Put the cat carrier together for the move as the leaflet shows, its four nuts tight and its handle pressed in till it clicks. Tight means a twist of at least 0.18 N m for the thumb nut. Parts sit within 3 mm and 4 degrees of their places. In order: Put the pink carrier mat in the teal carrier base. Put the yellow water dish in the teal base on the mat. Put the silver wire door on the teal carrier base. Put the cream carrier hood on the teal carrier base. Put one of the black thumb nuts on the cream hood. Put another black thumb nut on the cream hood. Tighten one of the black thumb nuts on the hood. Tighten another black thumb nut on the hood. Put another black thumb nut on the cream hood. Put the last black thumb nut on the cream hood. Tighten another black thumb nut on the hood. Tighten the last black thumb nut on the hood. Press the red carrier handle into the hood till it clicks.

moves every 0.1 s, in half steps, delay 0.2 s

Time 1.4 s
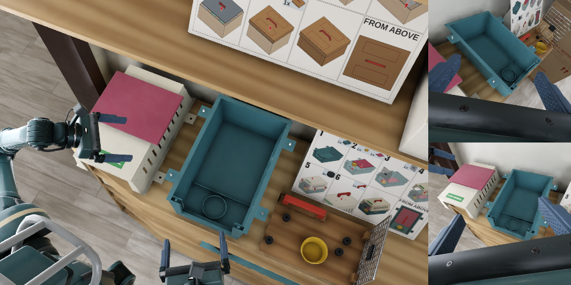C566 R487729298495547588598488512110e528755210 L440756369586549515523489403110e339781371

hold
B501499505
B504496517
B509492533
B513488547
B516486558
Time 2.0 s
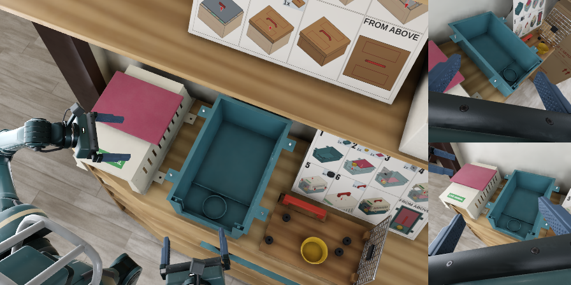C566 R486728302491547588598488517110e533755216 L436756371585549520528489405110e336781368

B518485565
B519484569
B518484565
B516486560
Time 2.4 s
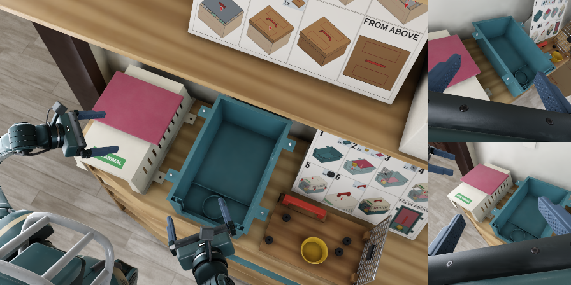C566 R486729318474547584593488536110e548755243 L424756376579549535546489412110e326781354

B513488550
B509492536
B505495521
hold
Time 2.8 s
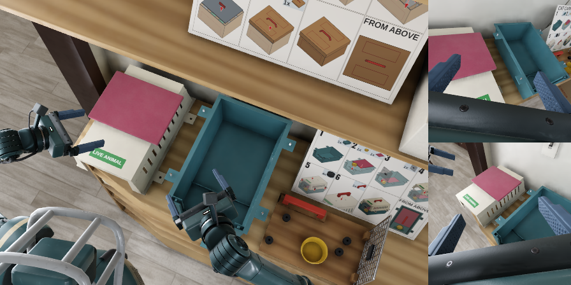C566 R484729330461547579586488550110e556755266 L413756378573549547559489420110e320781341

hold
hold
hold
hold
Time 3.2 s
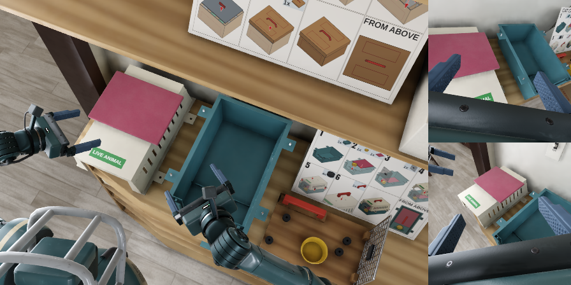C566 R483729331460547579586488550110e557755267 L412756378573549548560489421110e319781340

R500500500
R494502499500496500500
R486504497497490501500
R476504495496484503500e499502502
R466506492495480506500e496500503
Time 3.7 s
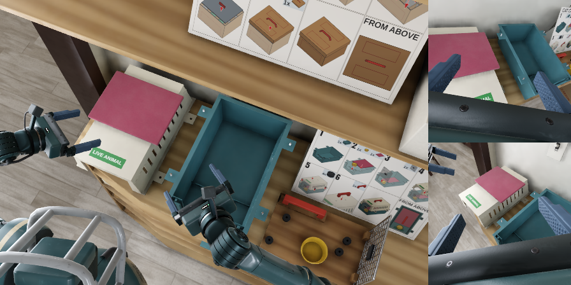C566 R482729331458548577584488553110e556755268 L412756378572549548560489421110e319781340

R455506487494474508500e500502509
R449504481495466511500e498506508
R444500479495462515500e499508506
R439492474493458519500e498506513
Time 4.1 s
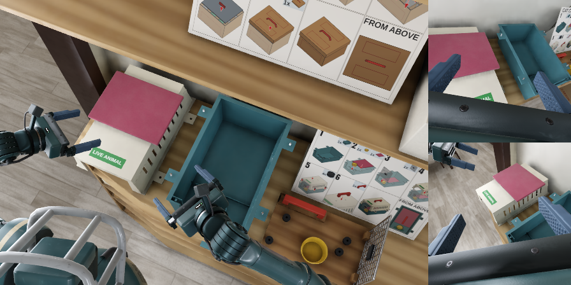C566 R473730328441548565572495569110e556755269 L412756378572549548560489421110e319781340

R436484468494456526500e496508513
R438472467493456532500e494508517
R444462470495458538500e493510519
R453450474494462544500e495510515
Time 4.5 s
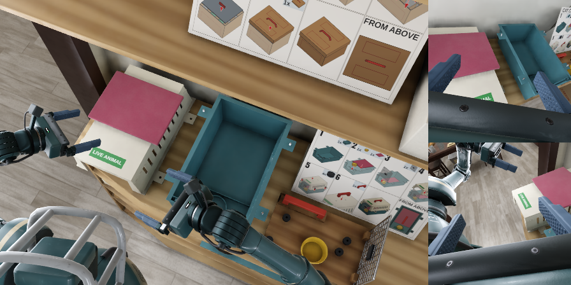C566 R459727321415536539545510589110e555757272 L412756378572549548560489421110e319780340

R463438484493468550500e494514517
R477430497490474555500e489514521
R488426516487482558500e493514519
R502426537483492561500e490514520
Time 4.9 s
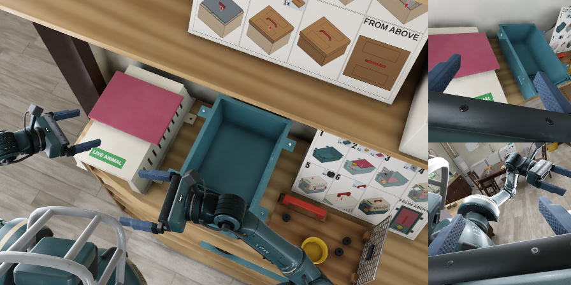C566 R451714318401504514514526596110e554759276 L412756378572549548560489421110e319781340

R515434559480502559500e490518520
R525448584472510556500e490516520
R532468605466518550500e490516520
R536496621461526543500e488516519
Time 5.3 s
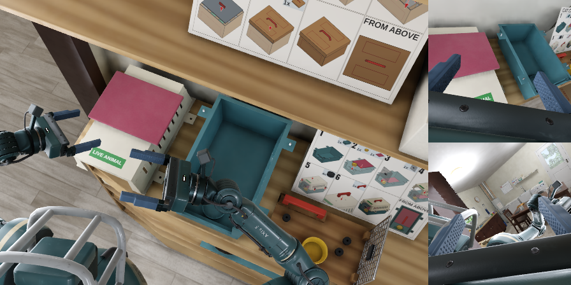C566 R453699330409463516498543590110e551762281 L412756378572549548560489421110e319780340

R534524629456530534500e488518519
R533554632450532524500e489516517
R526582627446530514500
R518608616442528505500
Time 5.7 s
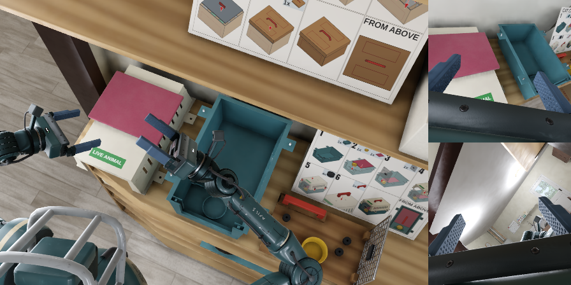C566 R460703358427451548501570571110e549766285 L412756378572549548560489421110e319780340

R512626602441524497500e488516516
R503638580442516491500e488518514
R494648557443510485500e489518513
R488646534444504481500e489512513
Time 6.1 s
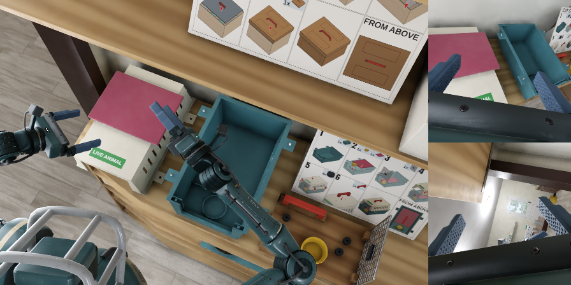C566 R463730381438480576511594534110e546769289 L412756378572549548560489421110e319780340

R483644516447498480500e489510513
R480634499452494480500e490510511
R480620486455490482500e490508511
R478606476461488485500e491508509
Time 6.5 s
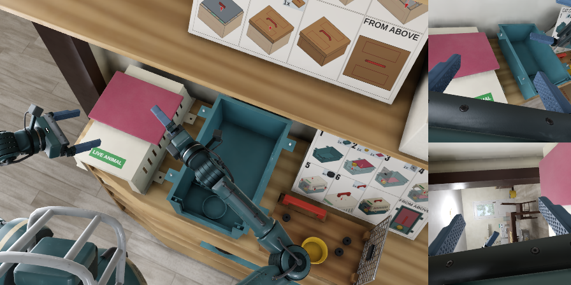C566 R459761386438519576525597496110e544772291 L412756378572549548560489421110e319780340

R478590471467486486500e491508509
R484572470472486488500
R487558471476488490500
R489542477481490493500
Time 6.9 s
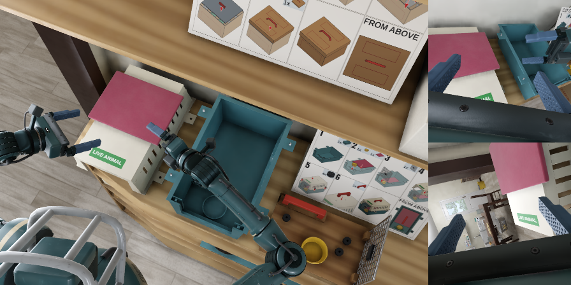C566 R455782380435544561537589474110e542774293 L412756378572549548560489421110e319780340

R489530481487492496500
R495518488492494498500
R498508495
hold
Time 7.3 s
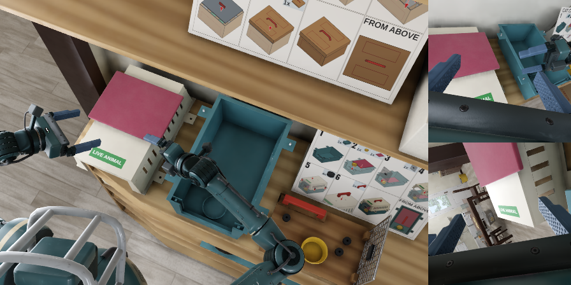C566 R453789376433553552542585468110e541774294 L412756378572549548560489421110e319780340

hold
R514508534500490500460
R527518567500480500460
R532524580500478500460
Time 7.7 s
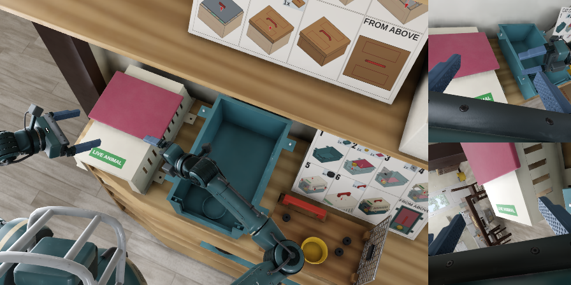C566 R454790379431553550543585469106e540775295 L412756378572549548560489421110e319780340

R532524580500478500460
R533522577502478501462
R531520571502480501500
R519514547501488498500
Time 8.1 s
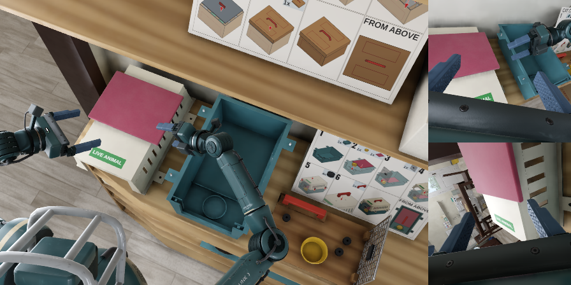C566 R461795396424553537547585476070e529778305 L412756378572549548560489421110e319780340

R508506520501496498500
hold
hold
hold
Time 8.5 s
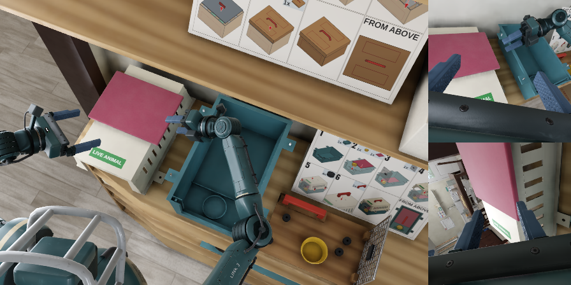C566 R464796402422553533549585479050e522777310 L412756378572549548560489421110e319780340

hold
R496508503500500500492 L476506495502504501460
R492516507 L447514489502508501460e504564464
R485524513 L417522483504512500460e526602453
R483530516 L397532482506516501460e536608442
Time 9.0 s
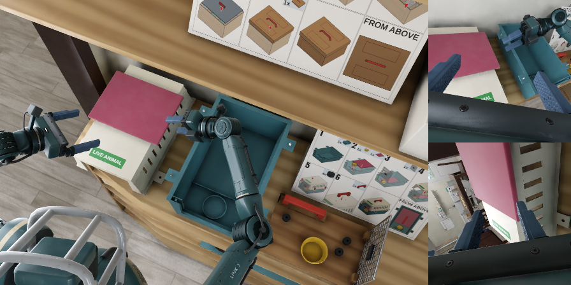C566 R463798403422553533549585479044e521778311 L409757377573549547558490419104e319787336

R482534518 L396548489505518503460e536594437
R480534517 L408560497505518503460
R476532517 L428578511505518503460
R474526516500500500500 L444592523505520503460e519544440
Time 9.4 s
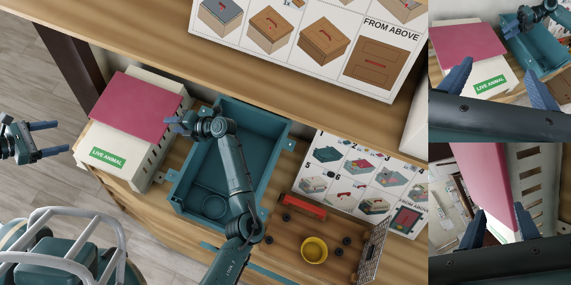C566 R459804406422553533549585479042e515779314 L388765374578548540548493413068e327808323

R470520516 L456602534505520503500e504528442
R468518515 L463606538505516503500e495514448
R474512512 L471588530505512503500e496508467
R486506506 L480564522504510502500
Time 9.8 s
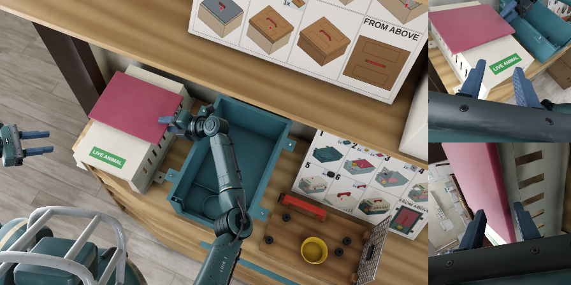C566 R453810410422553533549585479042e507780317 L376785380583547530535498406032e329815311

R495502502 L490532511
hold
hold
hold
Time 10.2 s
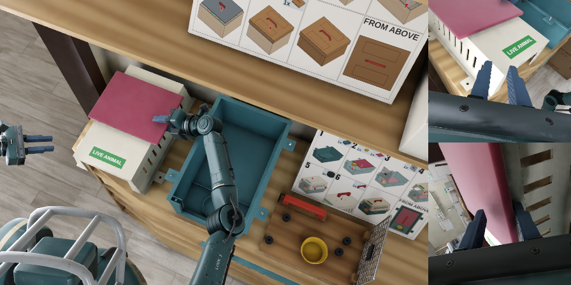C566 R450811411422553533549585479042e505780318 L372797383584547526530500404024e330816309

R499494502502500505460
R499488502504500509460
R500478500506500514460
R500470500507500517500
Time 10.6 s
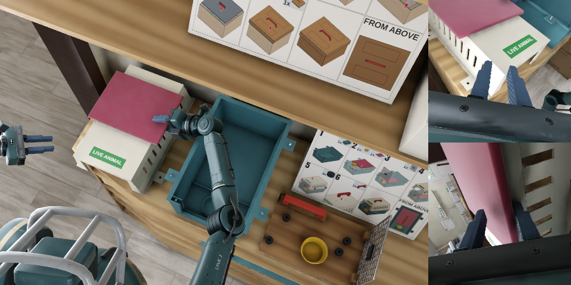C566 R450810411420550534546586480032e505781318 L372797383584547526530500405024e330816309

R500468500508500520500
R500476500508500520500
R500476500506500519500
R500474500507500517500
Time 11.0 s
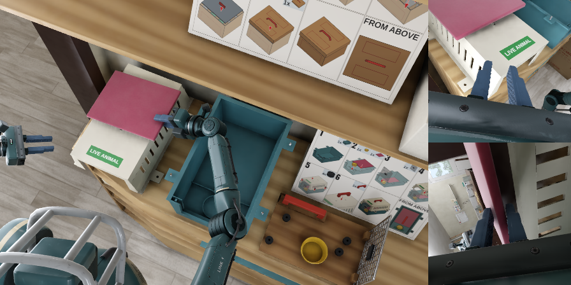C566 R450804411414536536533593487018e506784316 L372797383584547526530500405024e330815309

R503476499506500514500
R503480499504502511500
R507482495502506505500e526506488
R511480487499510497500
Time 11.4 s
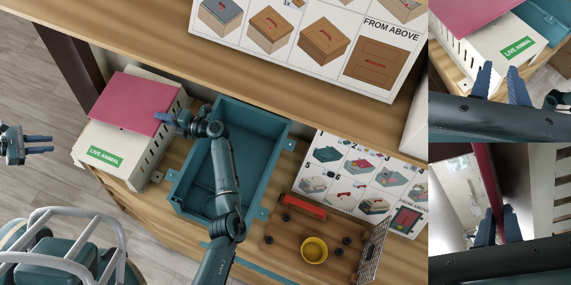C566 R450798411410523538521597491012e507787314 L372797383584547526530500405024e330815309

R520470474496518494500
R528460462495526493500 L500500500
R543458445496530494500
R554462427497530496500
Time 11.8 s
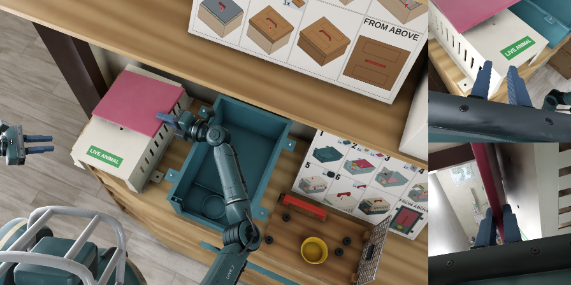C566 R455792406418527550523596485012e521787306 L372797383584547526530500405024e330815309

R565470410496532498500e610460405
R572474400498532499500
R573476398498530499500
R572478400498530499500
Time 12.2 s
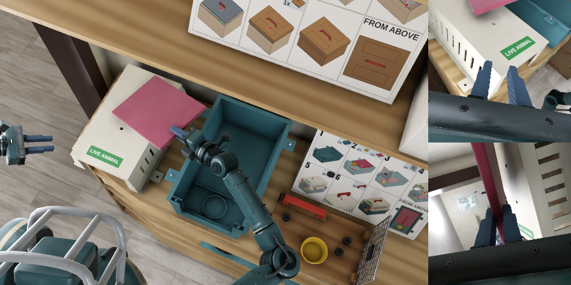C566 R470786388434530568521595478012e545780285 L372797383584547526530500405024e330815309

R566482412498534499500
R558490433500540500500
R549496460501548498500
R538502486503556499500
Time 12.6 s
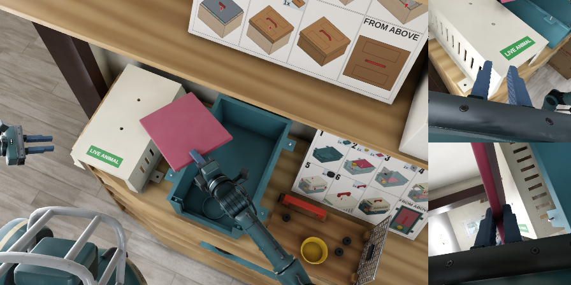C566 R484782368454532583516595473012e555776263 L372797383584547526530500405024e330815309

R532504503504562500500
R530506508506564501500
R530508508506564501500
R529510505504564500500
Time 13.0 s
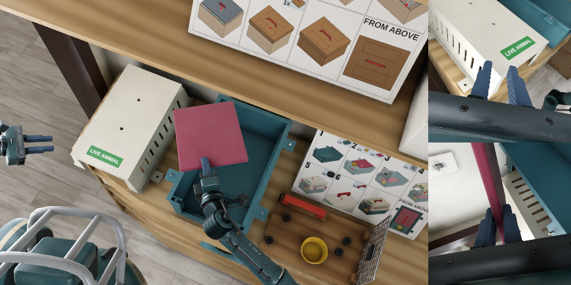C566 R491784367494530595503595470012e549790266 L372797383584547526530500405024e330815309

R526510502504558502500
R518508500502544501500
R512506499500528500500
R504502500500512500500
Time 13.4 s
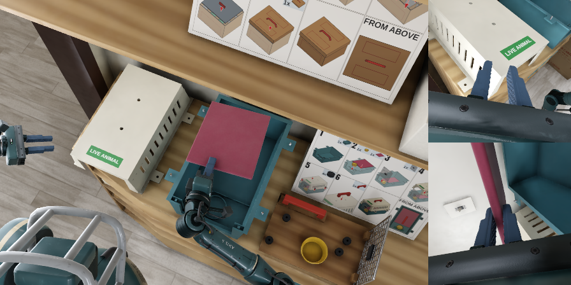C566 R497786367532528590491596474012e537800278 L372797383584547526530500405024e330815309

hold
hold
R502520501
R504544500503500499500
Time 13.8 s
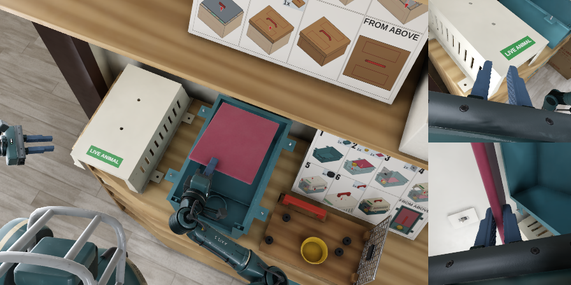C566 R497786367537528589489596474012e535801280 L372797383584547526530500405024e330815309

R507570499503498499500
R508586497
R511596496
R510592498502500501500
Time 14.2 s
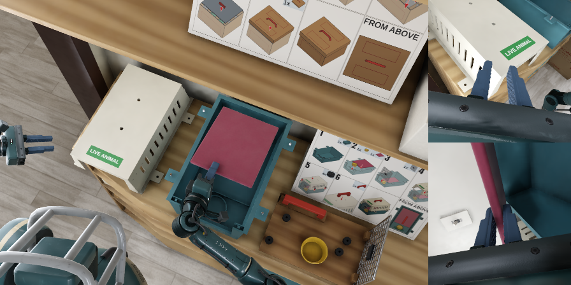C566 R499800367536527589490596475012e536805272 L372797383584547526530500405024e330815309

R506580501
R505560503
R504542506500498500500
R504532509
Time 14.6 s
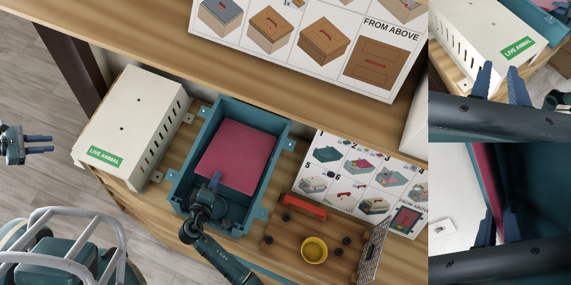C566 R501818367536526589489596476012e534810265 L372797383584547526530500405024e330815309

R504522509
R502516505
hold
R500502500
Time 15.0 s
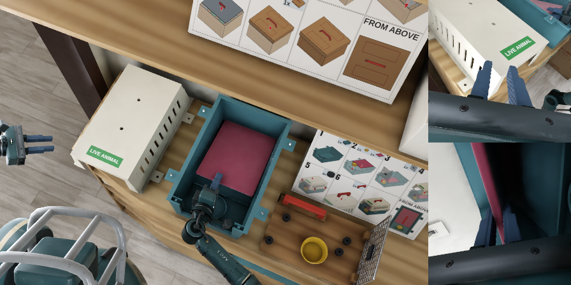C566 R501823369535527590489596476012e534811264 L372797383584547526530500405024e330815309

hold
hold
R500498500500500500526
hold
hold
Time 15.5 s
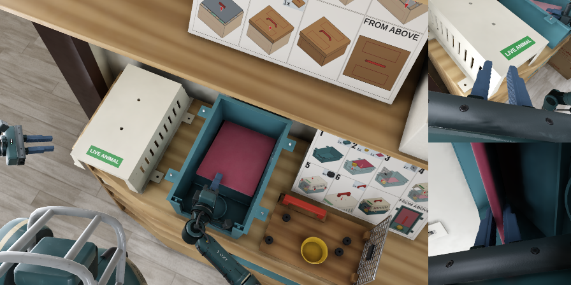C566 R501824369535527590489596475012e534811264 L372797383584547526530500405024e330815309

hold
hold
hold
hold
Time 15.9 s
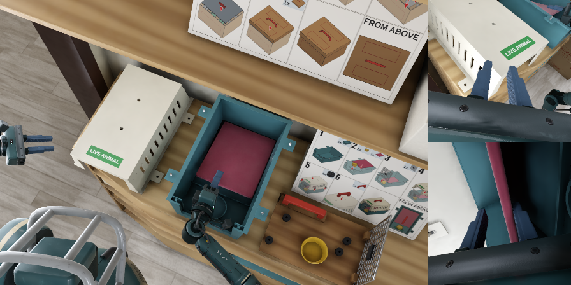C566 R501823369535527590489596475038e534811264 L372797383584547526530500405024e330815309

R502502501495502502500
R502506501487502505500
R501508503478502509500
R501510503471502510500
R501514503468500511500
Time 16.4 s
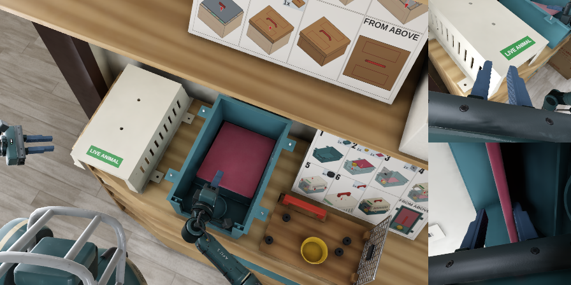C566 R502825369536534587486594469038e534810266 L372797383584547526530500405024e330815309

R500516500467500513500e505482530
R499518497469500513500
R499518497469500513500
R498518495472500511500
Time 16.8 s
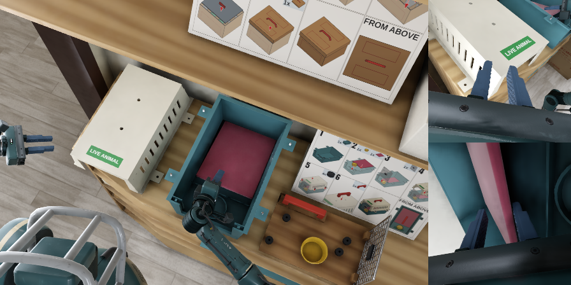C566 R502827369532557576478583448038e534807272 L372797383584547526530500405024e330815309

R497516492479500510500
R496512489486500506500
R495504488489500504500
R495492488
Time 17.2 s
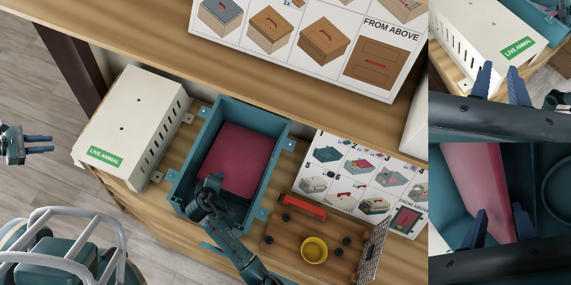C566 R501831368527572564472569434038e534805275 L372797383584547526530500405024e330815309

R496482491
R499482493
R498486495
hold
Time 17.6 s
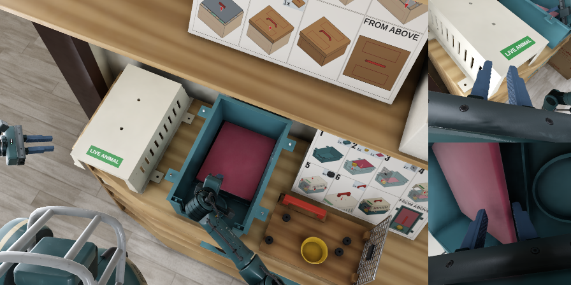C566 R500829366526574562471567431038e534805276 L372797383584547526530500405024e330815309

R500498500
hold
hold
R500506500
R500512500
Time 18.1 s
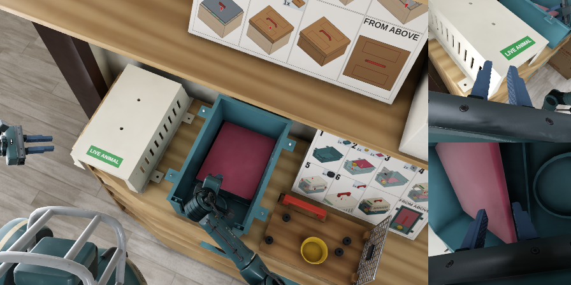C566 R500828365526574562471567431038e535805276 L372797383584547526530500405024e330815309

R498518499
R499518497
R496504494
R496490489
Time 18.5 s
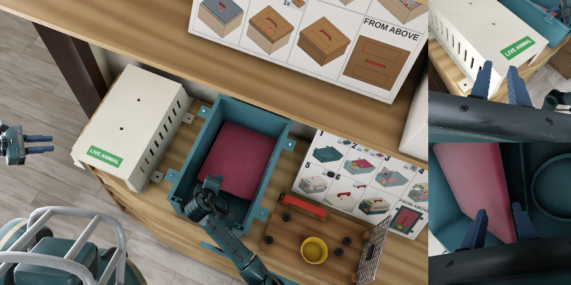C566 R500831365526574562471567431038e534806275 L372797383584547526530500405024e330815309

R496484489
R496488491
R498494495
hold
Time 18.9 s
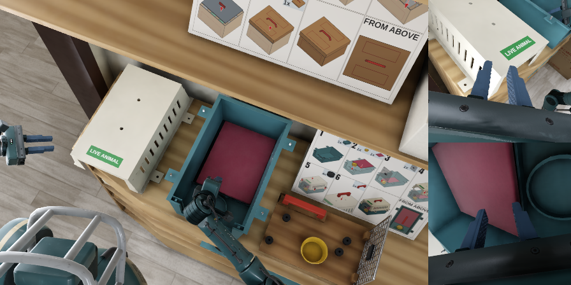C566 R499829363526574562472567431038e535805274 L372797383584547526530500405024e330815309

hold
hold
R500504500
R500512500
R498520499
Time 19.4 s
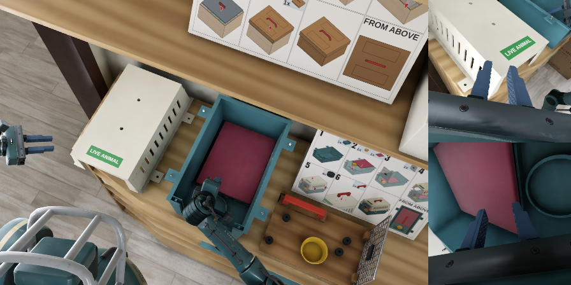C566 R499829363526574562472567431038e535805274 L372797383584547526530500405024e330815309

R498524499
R501518503
R504508506
R504504509
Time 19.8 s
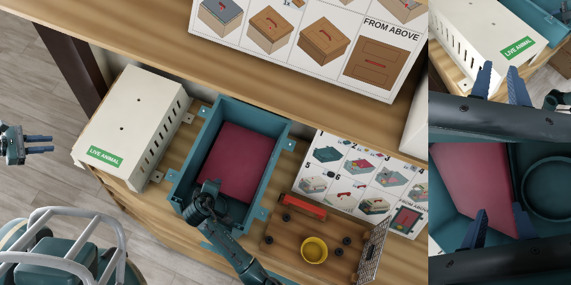C566 R499833363526574562471567431038e534807273 L372797383584547526530500405024e330815309

R504500511
hold
R498494499
R497488492
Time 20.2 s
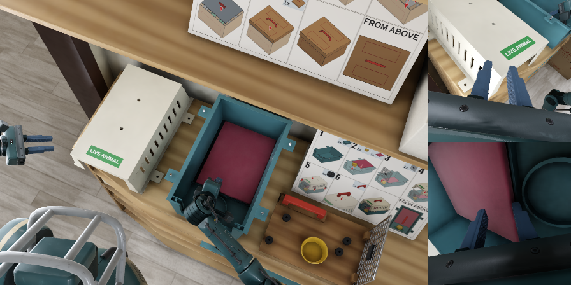C566 R500834365526574562471567431038e534806274 L372797383584547526530500405024e330815309

R496484489
R496486489
R497490492
R498494495
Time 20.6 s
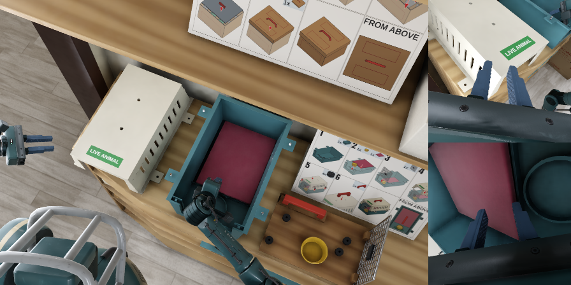C566 R499831363526574562472567431038e534806274 L372797383584547526530500405024e330815309

hold
R500500500
hold
R500500500500500500462
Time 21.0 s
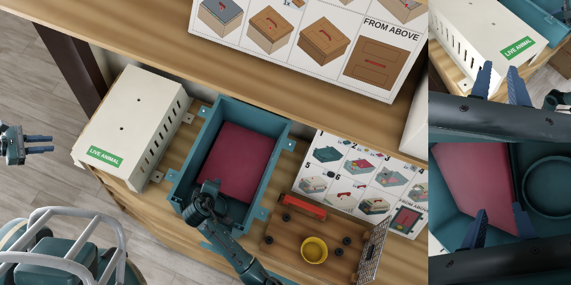C566 R499830362526574562471567431038e535806273 L372797383584547526530500405024e330815309

R500490500
R501482503
R510480516494500504500
R521486530488500505500
R529496546483500507500
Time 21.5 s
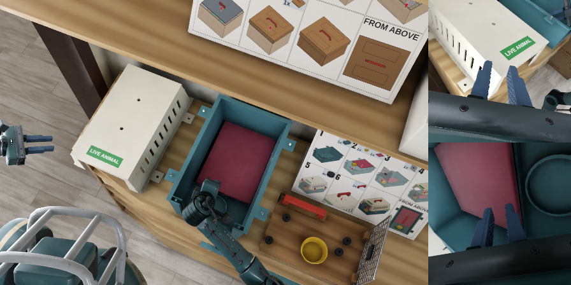C566 R499827363525576560471565430009e535805275 L372797383584547526530500405024e330815309

R532506552479500507500
R536508554478500509500
R535508555478500509500
R533508554478500509500
